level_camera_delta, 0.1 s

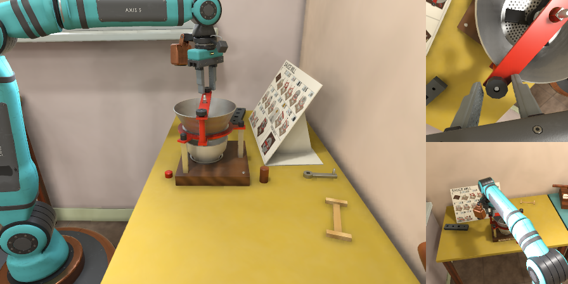R -24 235 887, 1 100 0, -67 0 -74, 40. Base. Camera 455, -1 43 90, 100 2 0

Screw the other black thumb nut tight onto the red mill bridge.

R500499500500429500500 B500500500
